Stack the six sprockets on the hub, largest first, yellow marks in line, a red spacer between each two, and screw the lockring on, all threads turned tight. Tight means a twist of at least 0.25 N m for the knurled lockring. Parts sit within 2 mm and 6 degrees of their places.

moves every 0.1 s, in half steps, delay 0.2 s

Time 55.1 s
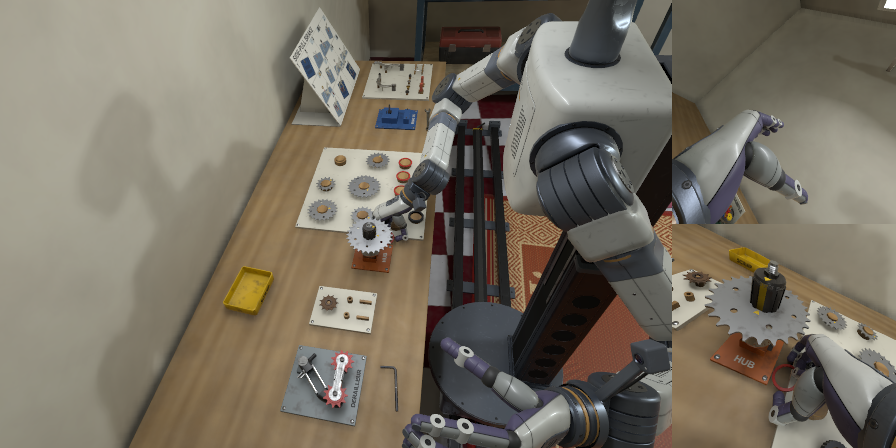C547 R512724436494596471402500521032t516514608i515580609m506544574r490540566l479539560e568667523 L515610293414486549542534584096t515512623i521394624m504394625r487393622l472396602e627669325

Rt501504499i501495499
R500502500t501505499
Ri501496499
Rt500504499i500495499
Rt500500499i500499499
Rt499502499i500497499m500500499r500500498l500500499
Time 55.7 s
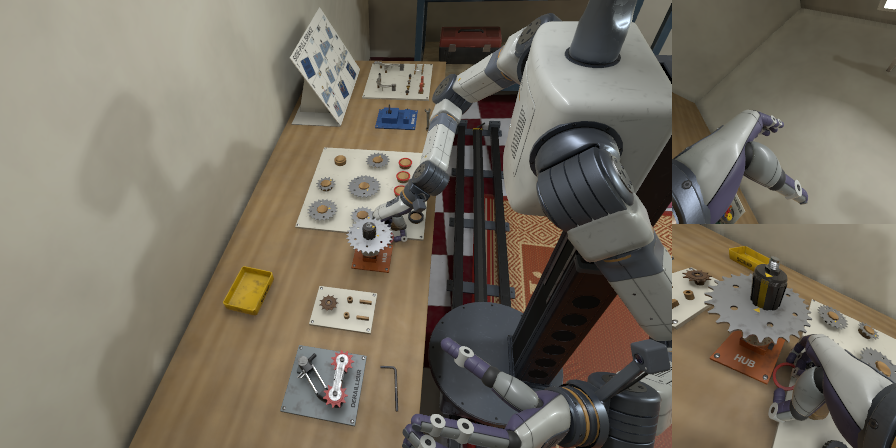C547 R512724437494596472402500521026t517518607i516575608m506544574r490540566l479539560e569667523 L515610293414486549542534584096t515512623i521394624m504394625r487393622l472396602e627669325

Rt500503499m500500497r500500497l501500497
Rt500504499i500496499r500500497
Rm500500497r500500497l501501497
Rt500503500m500500497r500500497
Rm500500497r500500497l500500498
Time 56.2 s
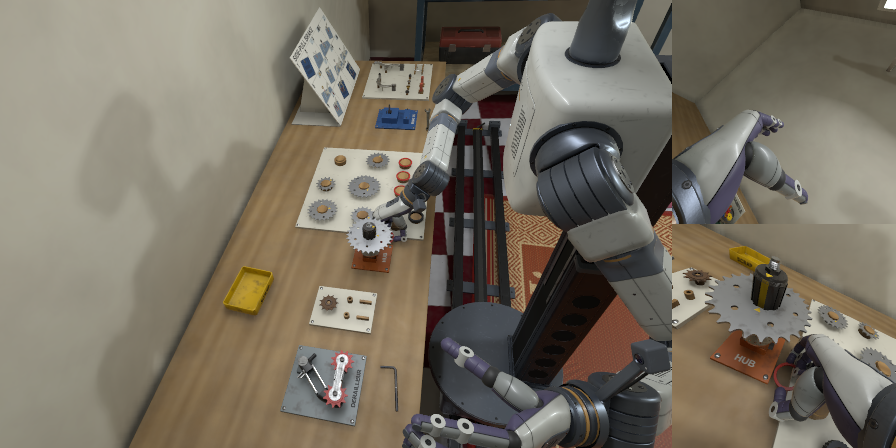C547 R512724436494596472402500521024t516520606i516574607m506544571r490540563l479539557e569667523 L515610293414486549542534584096t515512623i521394624m504394625r487393622l472396602e627669325

Rm500500497r500500497l500500498
R500498500
R499494502m500500497r500501498l500501498
R499490502
R499488502
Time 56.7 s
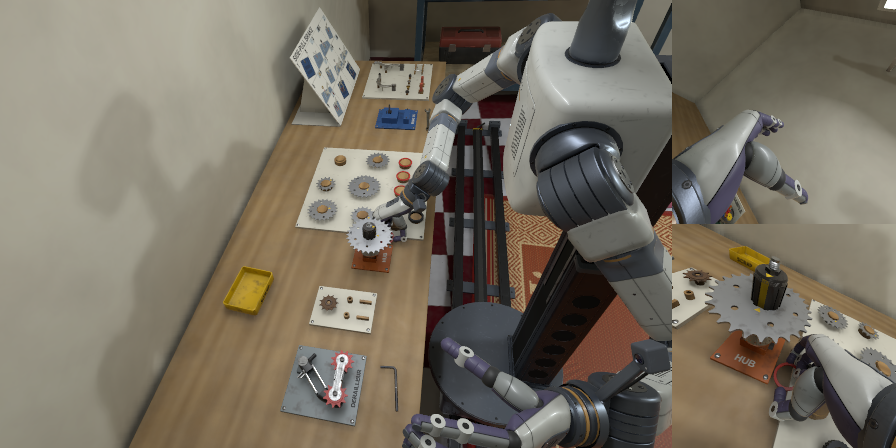C547 R513724436494596472402500521024t516520607i516574607m506544567r490540559l479540554e569667523 L515610293414486549542534584096t515512623i521394624m504394625r487393622l472396602e627669325

R501486503m500501499r500501499l500501499
R502482505
R502480505
R501480507
R499484506
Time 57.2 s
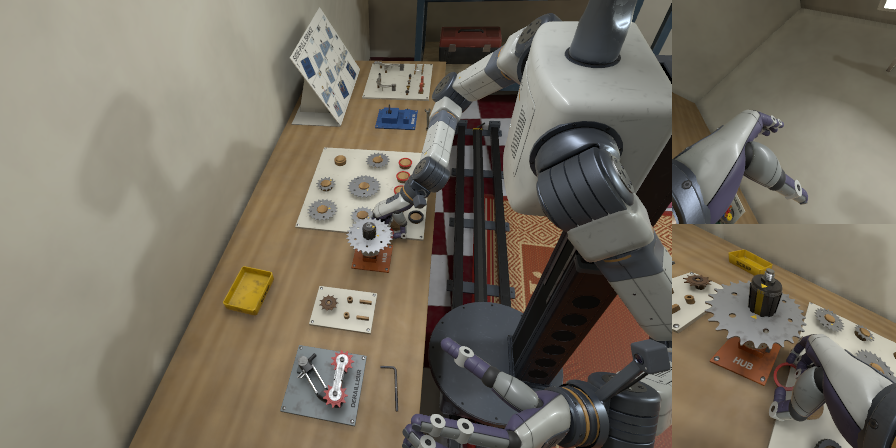C547 R513720437494596472402500521024t516520607i516574607m506545565r490541557l478541552e569666524 L515610293414486549542534584096t515512623i521394624m504394625r487393622l472396602e627669325

R500492504
hold
hold
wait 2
R507496508495500502500
R514494517487500505500
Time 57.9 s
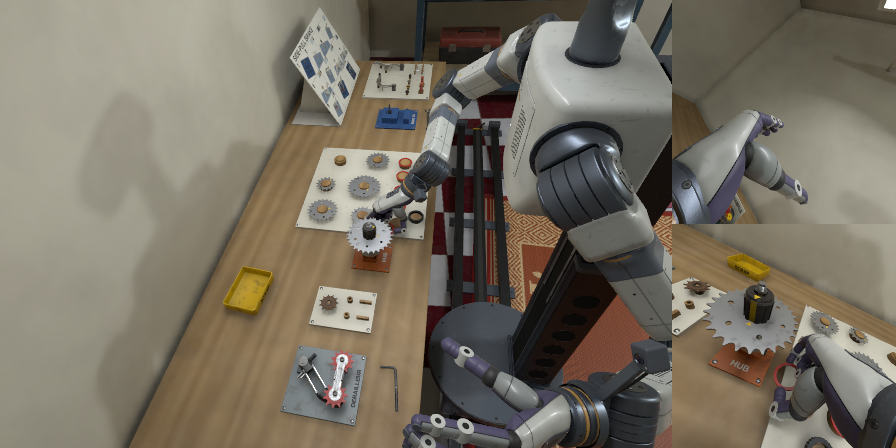C547 R513718438494596472402500521025t516520607i516574607m506545564r490541557l478541552e569665525 L515610293414486549542534584096t515512623i521394624m504394625r487393622l472396602e627669325

R518494523484502506500
R520496524484502506500e541480536
R521498522483500508500e541478536
R521504522482500505500
R519508522484500506500
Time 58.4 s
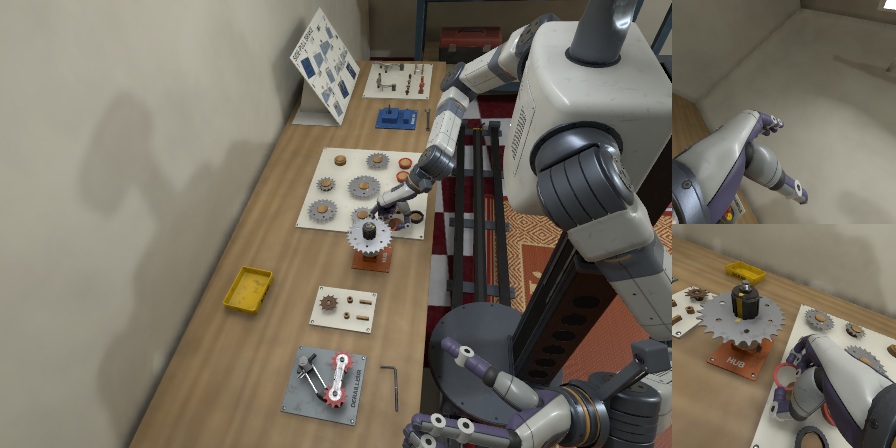C547 R516716442490592462403499522025t516520607i516574607m506545564r490541557l478541552e578661533 L515609293414486549542534584096t515512623i521394624m504394625r487393622l472396602e627669325

R515508520487500505500
R511506514491500505500
hold
hold
hold
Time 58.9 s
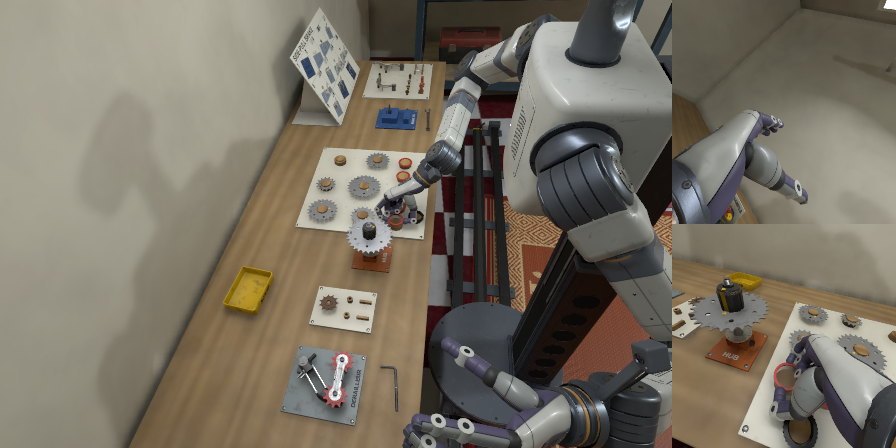C547 R520718447486586452403496522025t516520607i516574607m506545564r490541557l478541552e586659538 L515609293414486549542534584096t515512623i521394624m504394625r487393622l472396602e627669325

hold
hold
hold
R501506498503500497500
R500510496509498495500
R499510497
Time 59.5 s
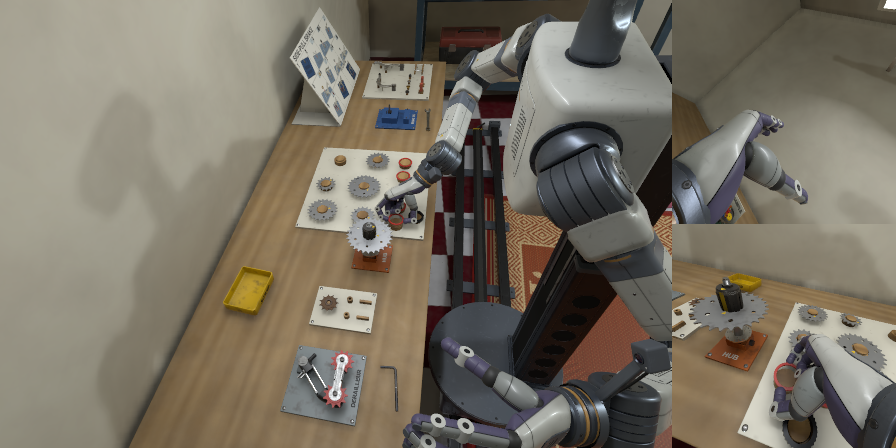C547 R520718446486587452403497522024t516520607i516574607m506545564r490541557l478541552e586659537 L515610293414486549542534584096t515512623i521394624m504394625r487393622l472396602e627669325

R498508499
R500508500
R500508500
hold
Ri500497500r500501500
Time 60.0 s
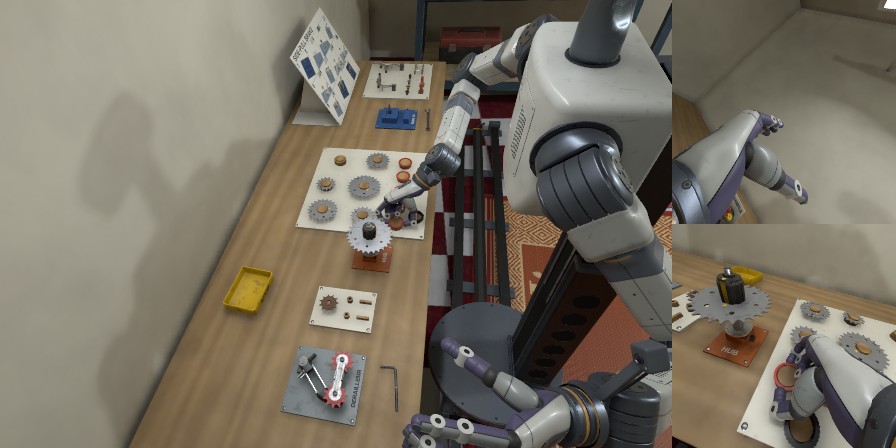C547 R520720446488588455402498521024t516520607i516574607m506545564r490541557l478541552e584660536 L515610293414486549542534584096t515512623i521394624m504394625r487393622l472396602e627669325

Rt500501500i500499500
Rt500499500i500501500r500499500
Rt499497501i500503500r500499500
Rt499495504i499505502
hold
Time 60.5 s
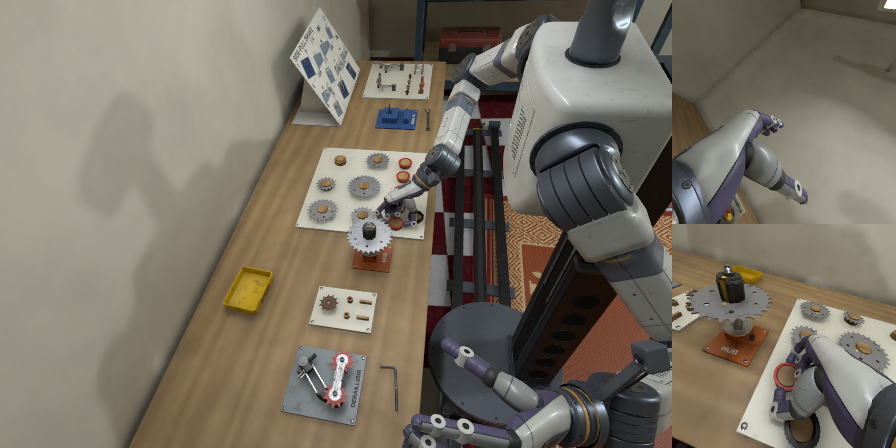C547 R520721446488589455402498521026t516519607i516575608m506545564r490541557l478541552e584660536 L515610293414486549542534584096t515512623i521394624m504394625r487393622l472396602e627669325

Rt500498501
hold
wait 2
R500488500t499497504i499503505m500499504r500500502l500499502
R500474500t499496505i499505508m500500506r499501504l500498507
R499468502504494502500t499496505i500504506m500500506r500499506l500498506
